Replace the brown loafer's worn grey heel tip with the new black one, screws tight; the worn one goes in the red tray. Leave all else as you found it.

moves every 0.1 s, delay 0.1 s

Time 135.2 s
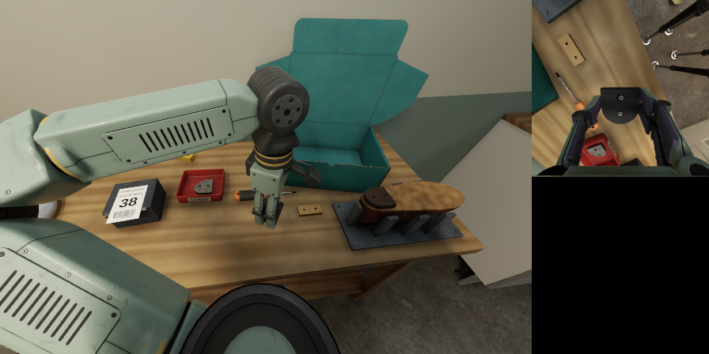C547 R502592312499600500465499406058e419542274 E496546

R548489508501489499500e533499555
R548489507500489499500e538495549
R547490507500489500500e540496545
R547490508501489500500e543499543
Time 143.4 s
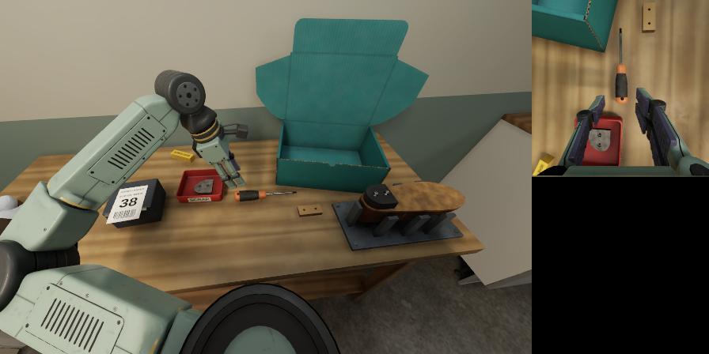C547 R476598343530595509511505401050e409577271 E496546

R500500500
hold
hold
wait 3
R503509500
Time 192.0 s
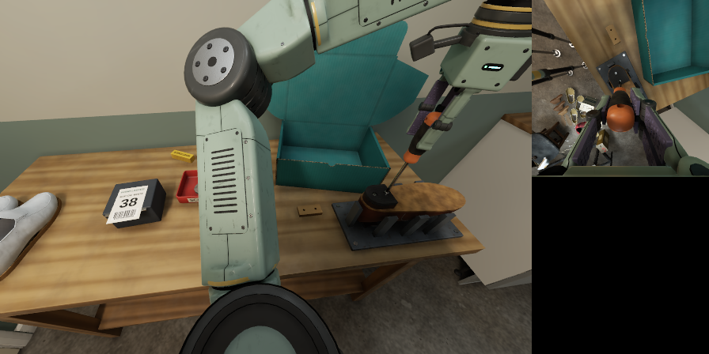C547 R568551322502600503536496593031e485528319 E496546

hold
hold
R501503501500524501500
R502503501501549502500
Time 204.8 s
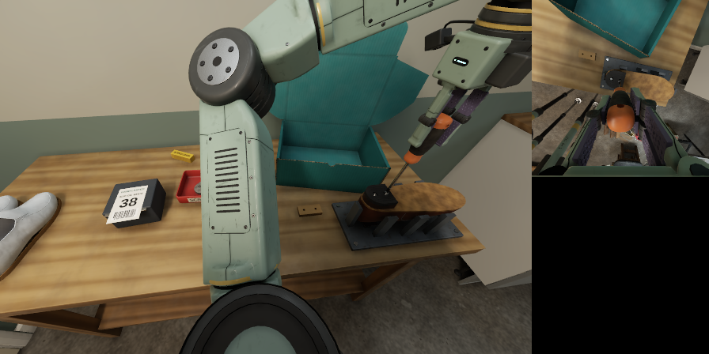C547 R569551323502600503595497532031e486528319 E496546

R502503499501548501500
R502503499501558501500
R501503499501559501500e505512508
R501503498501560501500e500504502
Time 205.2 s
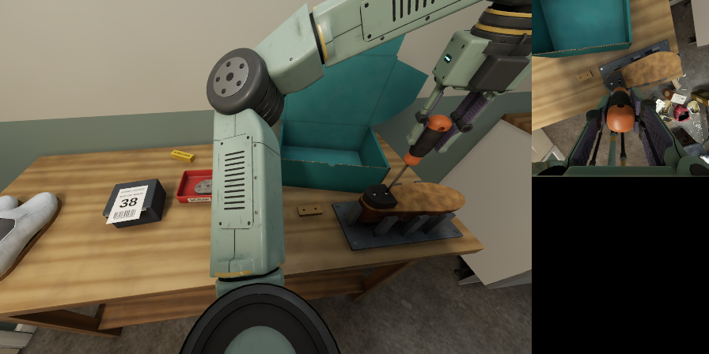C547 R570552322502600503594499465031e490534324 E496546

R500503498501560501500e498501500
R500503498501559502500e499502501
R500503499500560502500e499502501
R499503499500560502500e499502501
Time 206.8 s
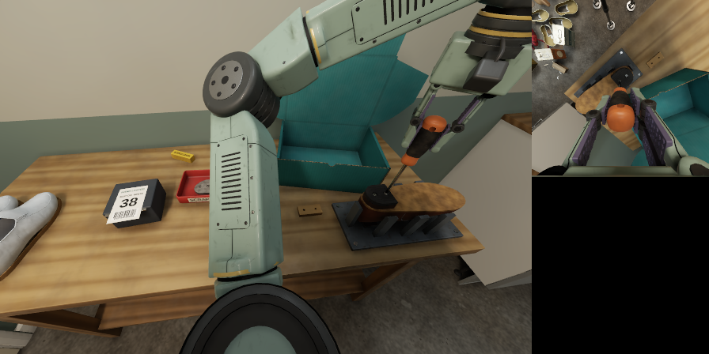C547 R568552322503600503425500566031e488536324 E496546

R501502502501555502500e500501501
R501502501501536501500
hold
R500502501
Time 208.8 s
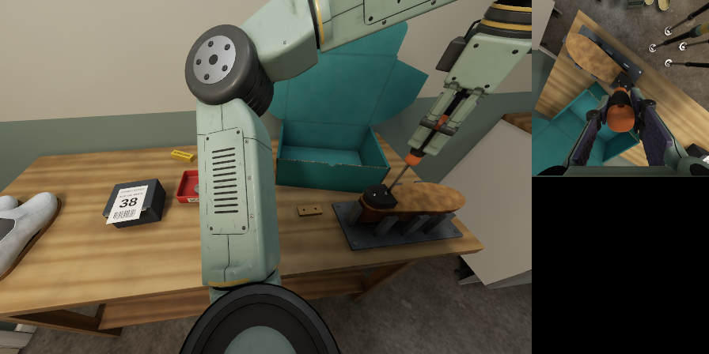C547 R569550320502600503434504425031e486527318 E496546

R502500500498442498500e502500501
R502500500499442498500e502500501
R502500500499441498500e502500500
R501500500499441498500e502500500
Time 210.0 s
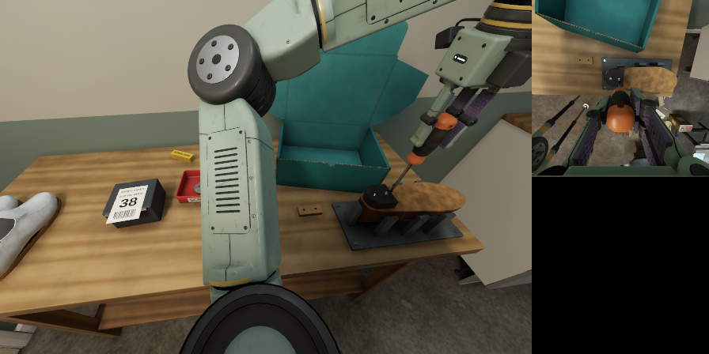C547 R570550321502600502597497523031e487527319 E496546

R500499500500492500500
hold
R500500500
R500500500500500500500
hold
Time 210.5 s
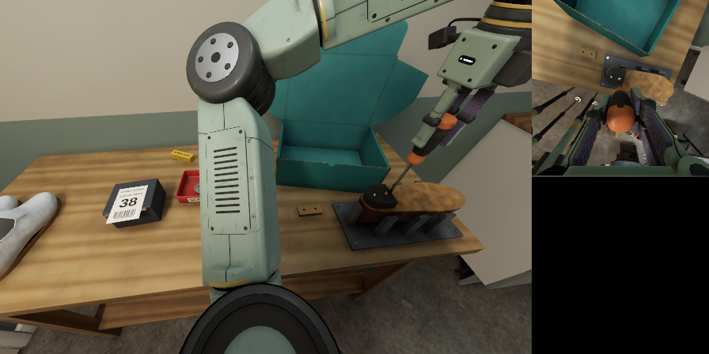C547 R570550321502600503594497534031e486527318 E496546

R499500503
R499501506
R499505505500502500500e499507505
R500508501500509500500
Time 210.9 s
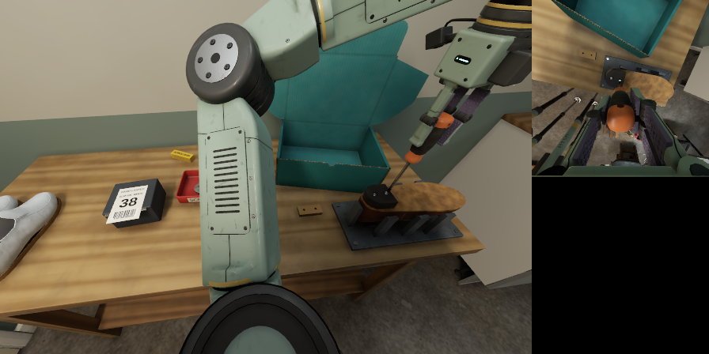C547 R570551323502600503594497534031e486527318 E496546

R501506498501529501500
R502503498501548501500
R501503499501557501500
R501503499500558501500e505514509
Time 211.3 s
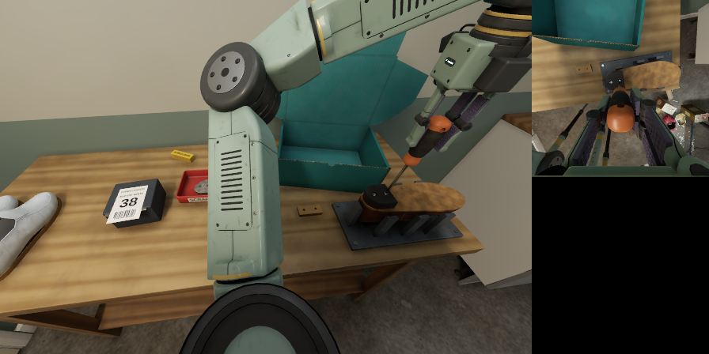C547 R570552322502600503599499485031e488532322 E496546

R500503498501560501500e501505503
R500503498501561502500e499502501
R500503499501559502500e499501501
R499503499500558502500e499501501
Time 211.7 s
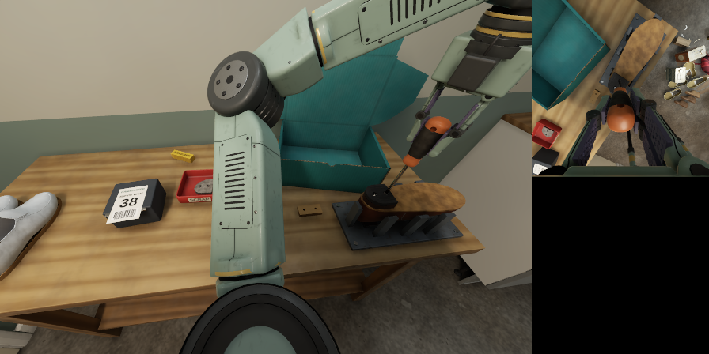C547 R570552321503600503543502410031e490536324 E496546

R499503499501559502500e498501500
R498503500501559502500e498502500
R498503501501559502500e498502501
R498503501501560502500e498501501
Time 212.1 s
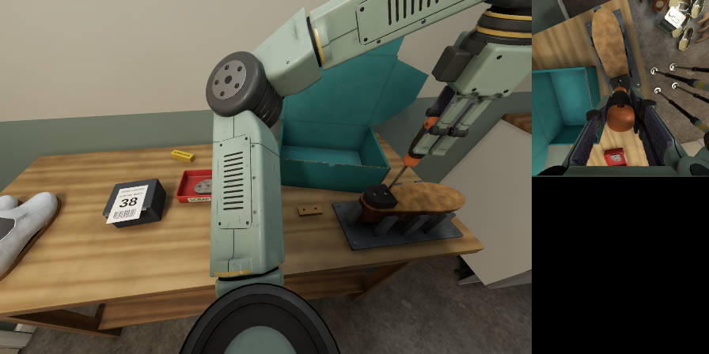C547 R569552321503600503469504405031e489536324 E496546

R499503501502559502500e499500500
R499503502502559502500e499500500
R499503502502560502500e499500500
R500503503502560502500e499500500
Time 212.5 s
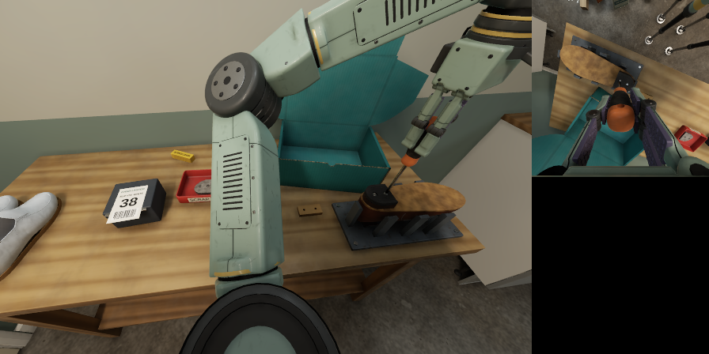C547 R569552321503600502408503461031e489536325 E496546

R500503503502561502500e499501500
R501503502502559501500e499501500
R501503502502559501500e498501500
R502503502502560501500e499501501
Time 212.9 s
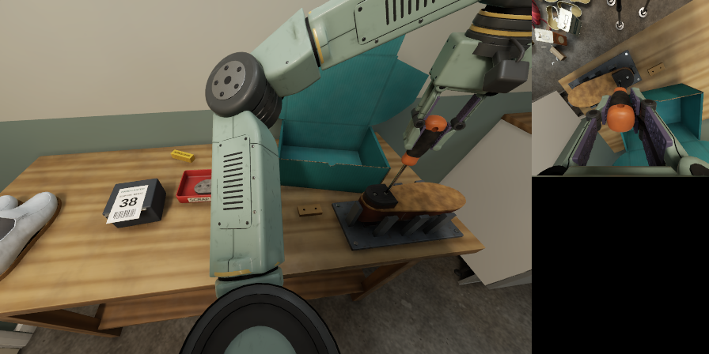C547 R569552322502600502417500556031e489536324 E496546

R502503502502560501500e499501501
R502503501502555500500e498501501
R501503501501535500500
hold
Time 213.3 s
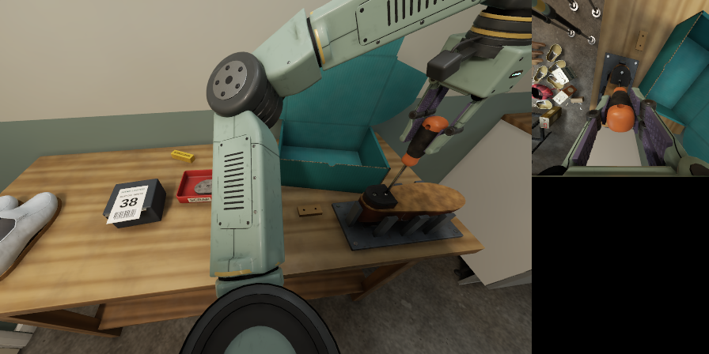C547 R569553322502600503472498596031e489536324 E496546

R501503501500503499500
hold
hold
R500498500500497499500e496495496
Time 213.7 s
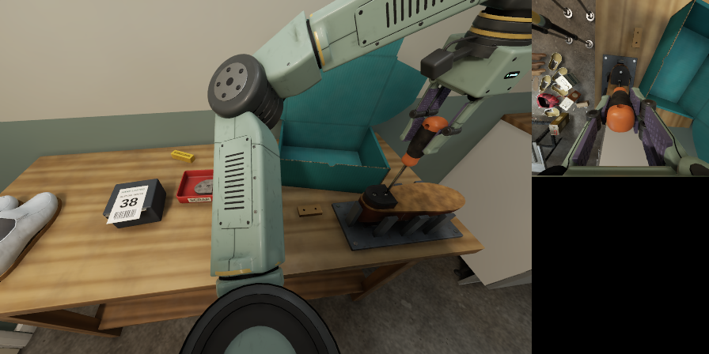C547 R569553322502600503478498597031e490537325 E496546

R499494500500490499500e494490493
R498494500500472498500e491484489
R498497499499454498500e488479485
R499499499498444498500e490481486
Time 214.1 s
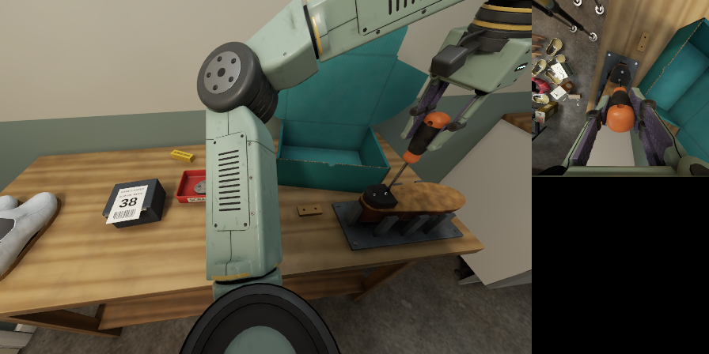C547 R568551322503600503451499587031e487532322 E496546

R499499500498442498500e495490493
R499500499499443498500e499497498
R500500498499442499500e500500500
R501500498498442499500e501500500
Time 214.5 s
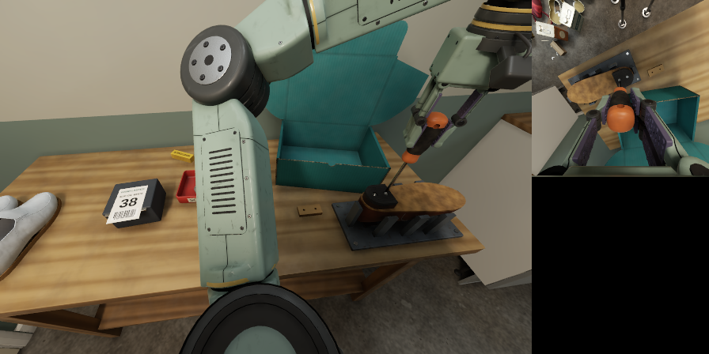C547 R568551322503600503402502521031e484527318 E496546

R501500498498442498500e501500500
R501500498499443498500e500501500
R500499498499442498500e501501501
R501499498498442498500e501500501
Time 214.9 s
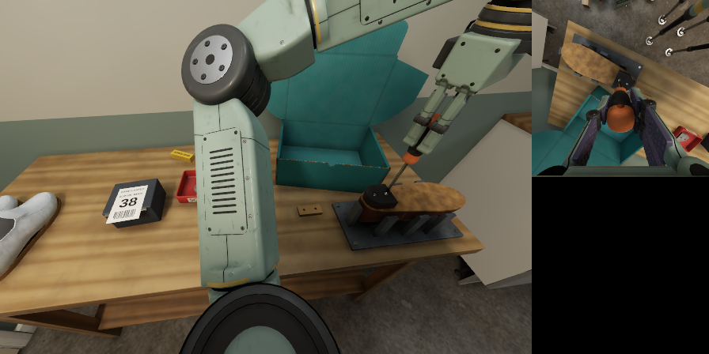C547 R568551321502600503420504440031e485527318 E496546

R501500499498442498500e501500500
R501500499498441499500e502500500
R501500499499442499500e502500500
R502500499499442498500e502500500
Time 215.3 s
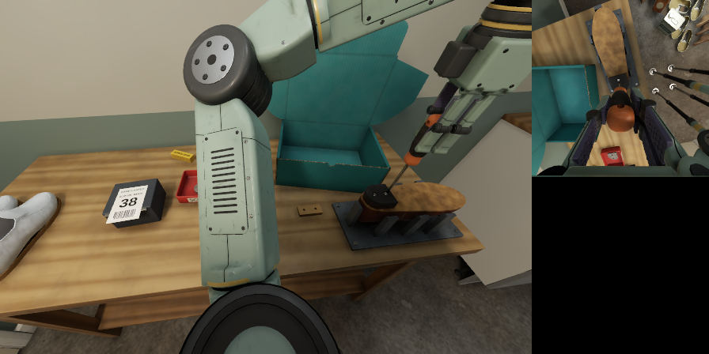C547 R569551320502600502493502400031e485527318 E496546

R502500499499442498500e501501501
R501500500498443498500e501500501
R501500501498442499500e501500500
R500500501499441499500e501500500
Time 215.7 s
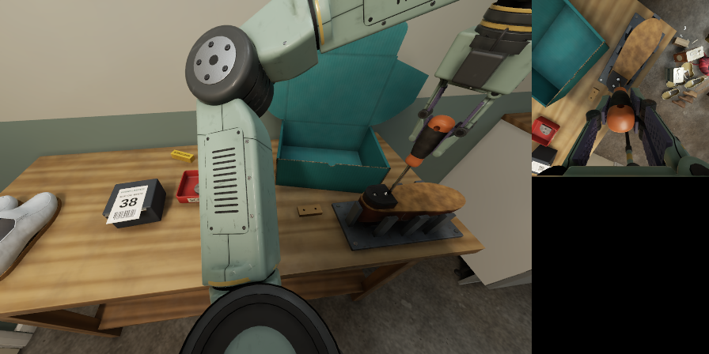C547 R569551320503600502571500429031e486528319 E496546

R500499501499442499500e501500500
R500499501499442498500e500500500
R500500501499446498500e500500500
R500500500499460499500e500500500
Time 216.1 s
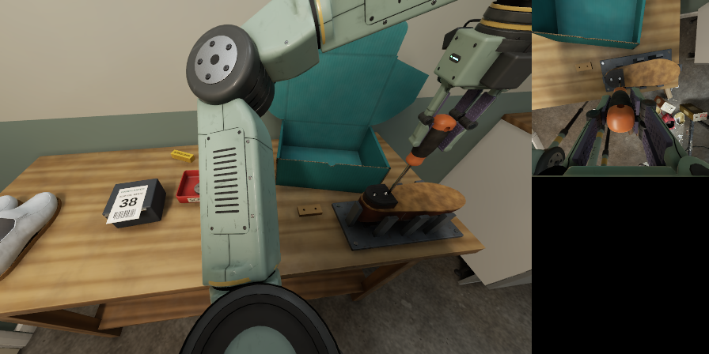C547 R570551321503600503599497516031e486527319 E496546

R500500500499479500500
R500500500500491500500
hold
hold
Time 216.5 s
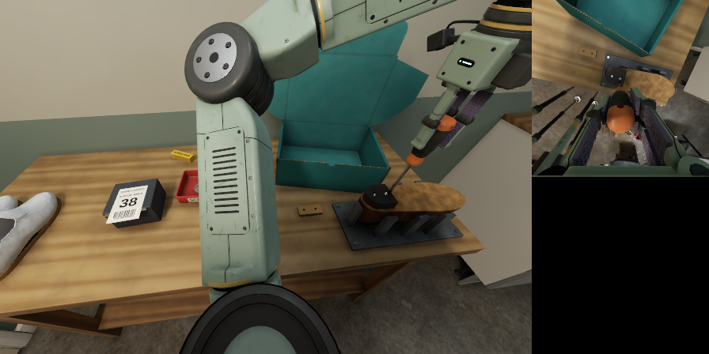C547 R570551321502600503593497536031e486527318 E496546

hold
R500500504e501504503
R500501507
R500505506500503500500
R501508501500509500500
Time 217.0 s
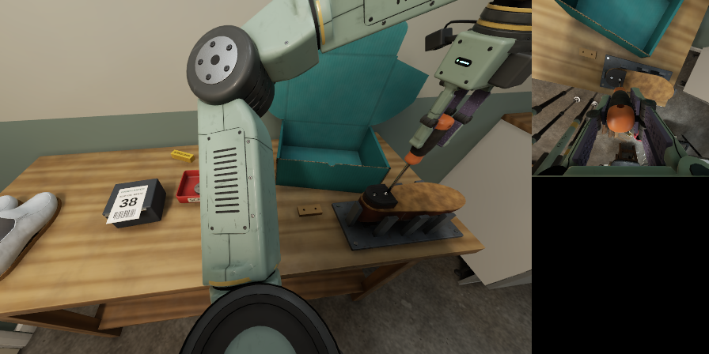C547 R569551322502600503594497535031e486528319 E496546

R501506499501528501500
R501503499501548501500
R501503500501557501500
R501503499501559501500e506514509
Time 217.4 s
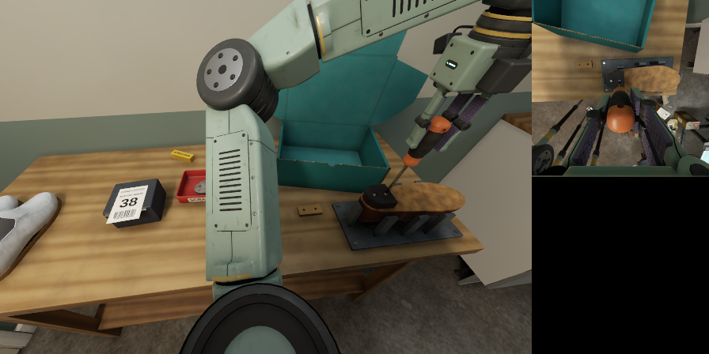C547 R570553322502600503600498497031e488533322 E496546

R501503499501560501500e501506504
R500503499501560501500e499502501
R500503499501561502500e499502501
R500503499501560502500e499502501
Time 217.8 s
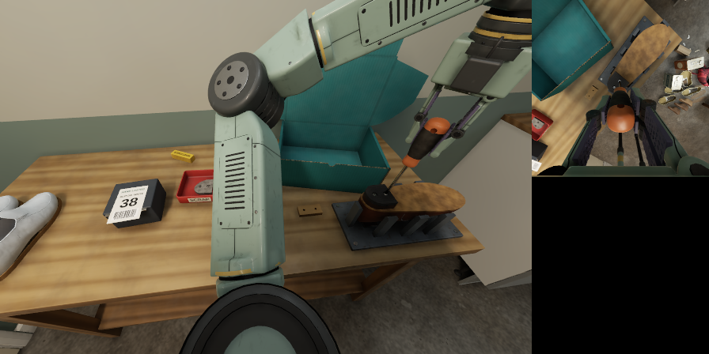C547 R570553322502600503563501422031e490536325 E496546

R500503500501559502500e498502501
R499503500501561501500e498502501
R499503500501560501500e497502501
R499503500501559502500e498501500
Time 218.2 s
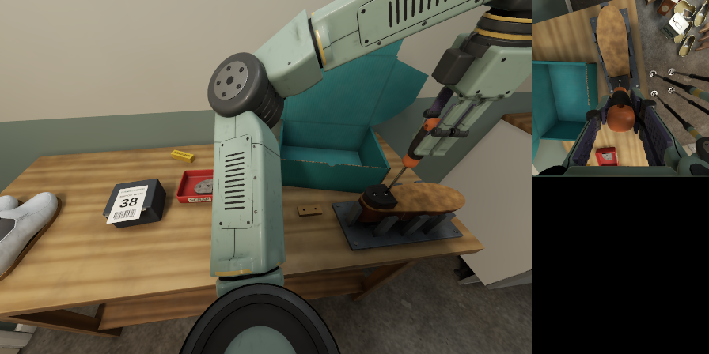C547 R569553321502600503479503402031e490536325 E496546

R499503500501561502500e498501500
R499503501501559502500e498502501
R499503501501560502500e498502501
R499503501501561502500e498502501
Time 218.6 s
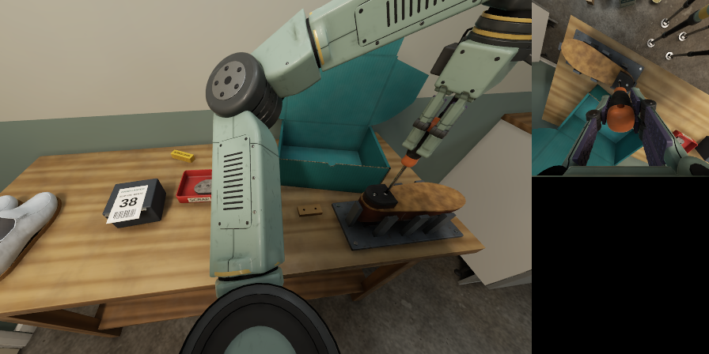C547 R569553321502600503412503452031e489536325 E496546

R499503502501560501500e498501500
R500503502501559502500e498501500
R500503502501559502500e499501501
R500503502502559501500e499501501
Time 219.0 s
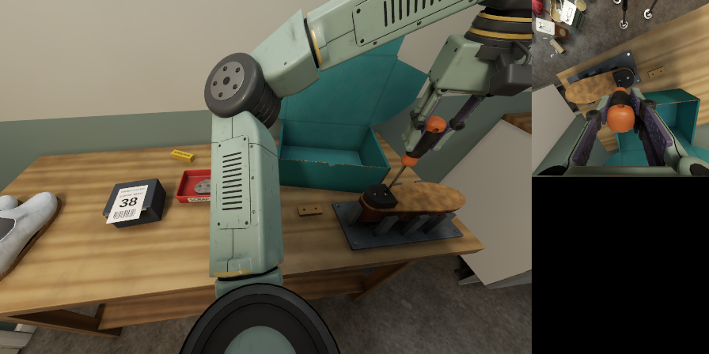C547 R569553322502600503407501538031e489536325 E496546

R500503502501561501500e499501501
R501502502501557501500e500501500
R501502501501536501500
hold
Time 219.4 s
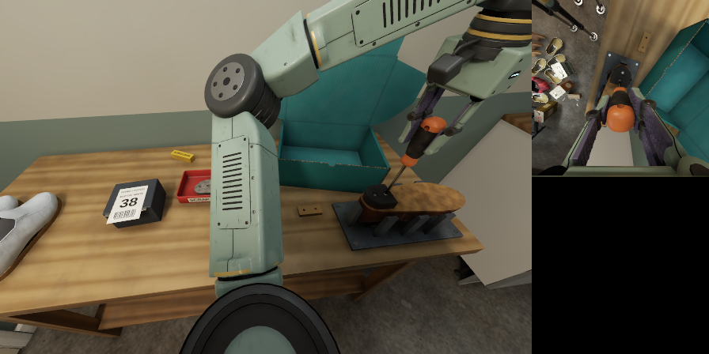C547 R569553322502600503474498596031e489536325 E496546

hold
hold
R500498501500498500500e498495497
R500494500500492500500e497490494
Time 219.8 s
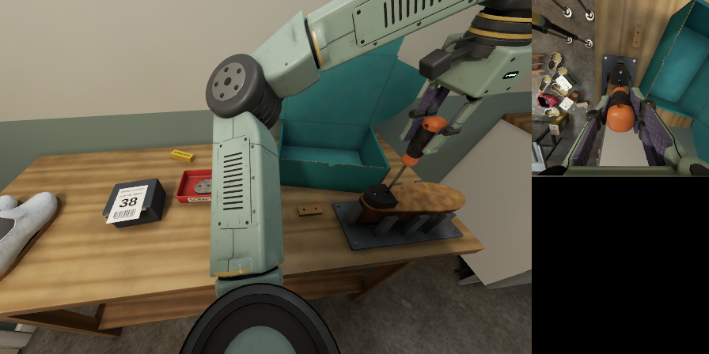C547 R569553322502600503478498597031e489536324 E496546

R499494499500474499500e493485491
R499497499499457498500e489481487
R499499499498448498500
R499499499498446498500e493488490
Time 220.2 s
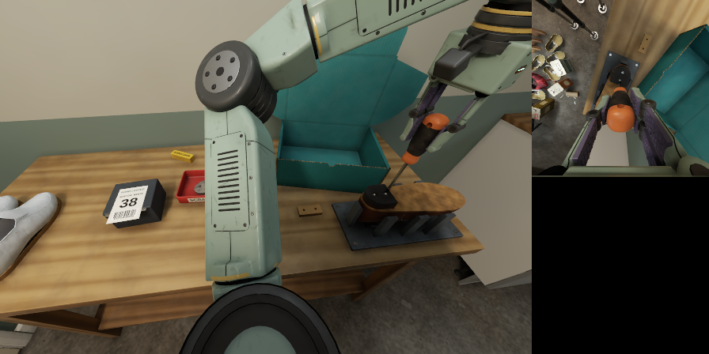C547 R568551322502600503446499584031e486531321 E496546

R499499498499448498500e498497497
R500500498499448499500e499500500
R500500498499447499500e500500500
R500500498498446498500e500500500
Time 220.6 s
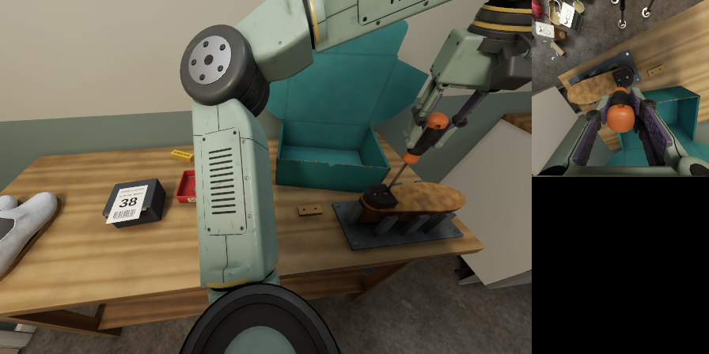C547 R568551321502600503402502521031e484527318 E496546

R499500499499448498500e499501500
R499500500499446499500e500500500
R500500499498447499500e500500500
R501500499498447498500e500500500
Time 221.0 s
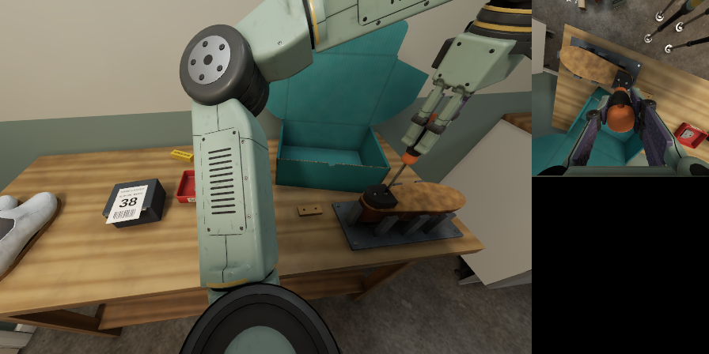C547 R568551321502600503416504446031e484527318 E496546

R501500500499448498500e500500501
R501500501499446499500e501500501
R501500501499447499500e502500500
R501500501499449499500e501501500
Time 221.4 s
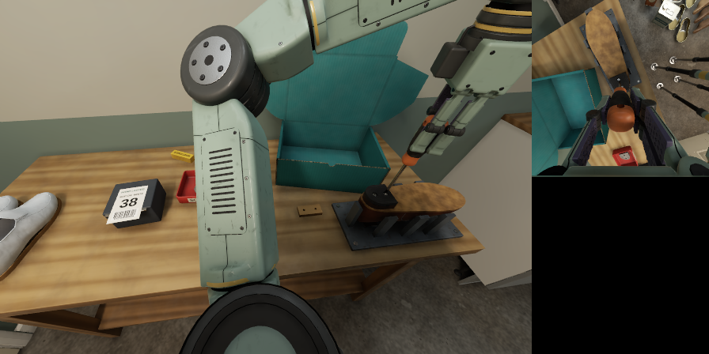C547 R568551321502600503479503402031e484528318 E496546

R500499500499464499500e500500500
R500499500500480499500
R500500500500492499500e500500500
R500500500
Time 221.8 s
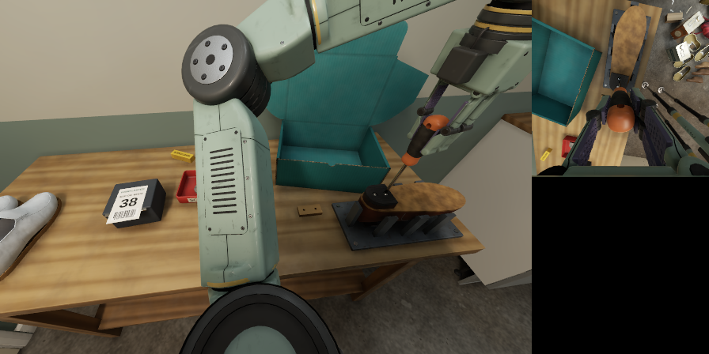C547 R568551321502600503533502405031e485527318 E496546

R500500500500500500500
hold
hold
R503500502
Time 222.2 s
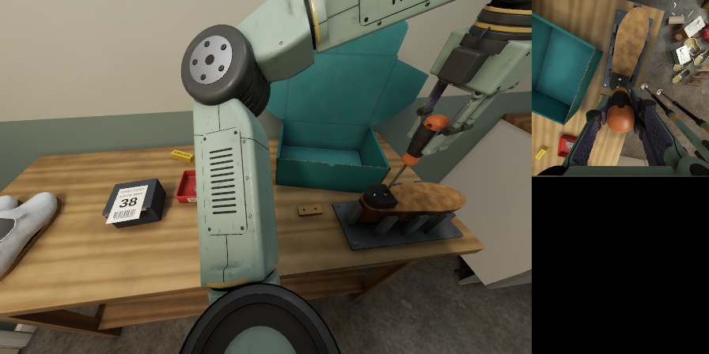C547 R568551321503600503535502406031e485527318 E496546

R505501503
R503504502500502500500
R500507500500507500500
R499506500500515500500
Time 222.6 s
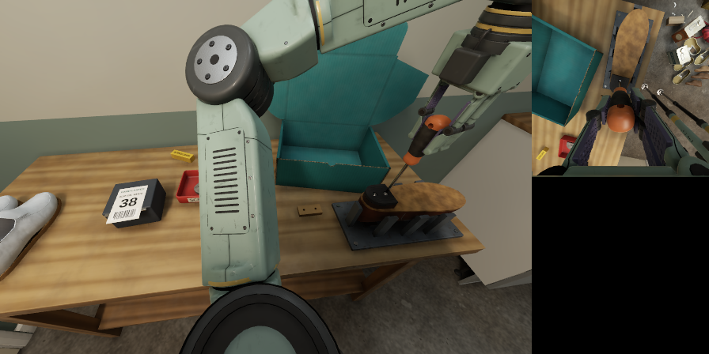C547 R570552322502600503532502405031e485529319 E496546

R500503500501522501500
R500503500501527501500
R500503500501528501500
R500503500501527501500
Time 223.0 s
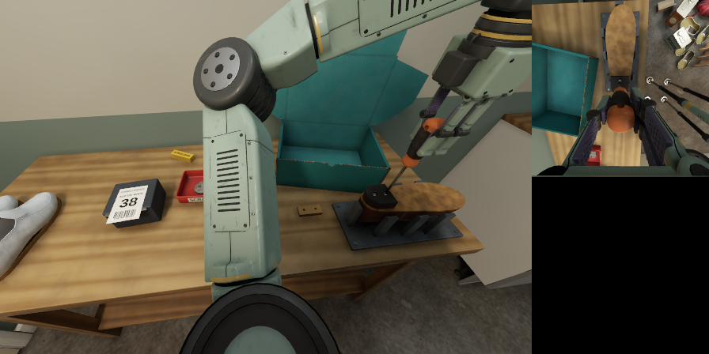C547 R570553321502600503505503400031e487532322 E496546

R500503500501527501500
R500503501501528501500
R500503501500527501500e502506504
R500503501500527501500e499502501
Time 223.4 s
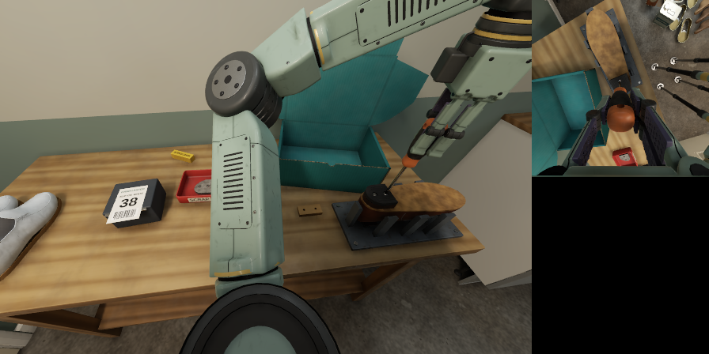C547 R569553321502600503465504406031e489536325 E496546

R500503500501527501500e498501500
R500503500501528501500e499502501
R500503500501528501500e499501501
R500503500501528501500e498501500
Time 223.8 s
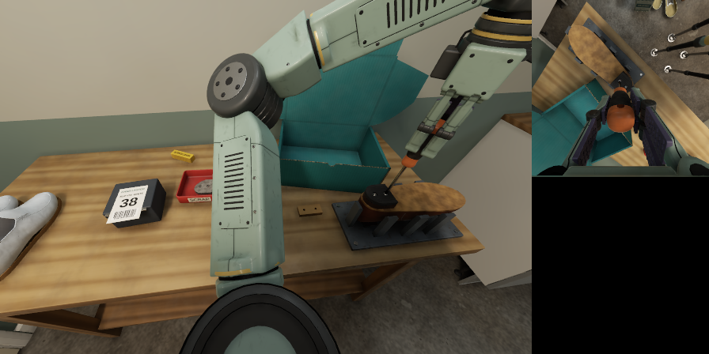C547 R569553321502600503432504427031e489536325 E496546

R500500501500491500500e500500500
R501500501
hold
hold
